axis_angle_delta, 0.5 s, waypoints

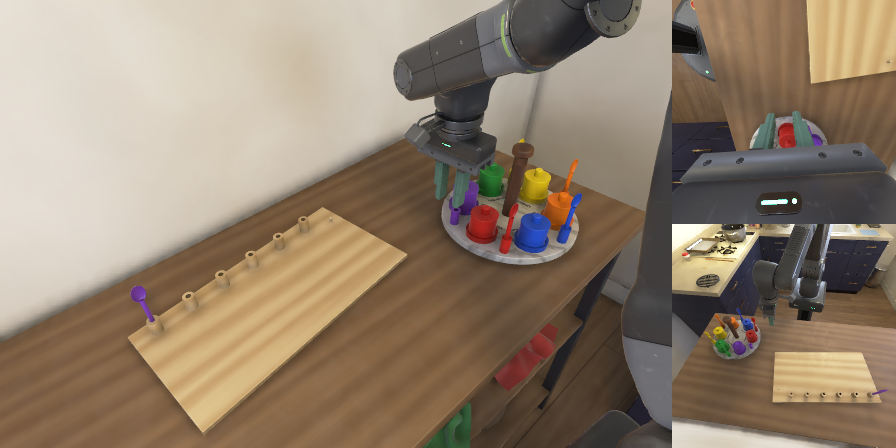R 516 -133 191, 0 0 -100, 98 18 0, 24. Base. Camera 99 313 631, 68 -36 -64, -52 -85 -7

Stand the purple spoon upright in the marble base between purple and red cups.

position: 6.6 19.3 0.0; rotation: 0.27 -0.14 0.95 1.2
base: 0.0 0.0 0.0
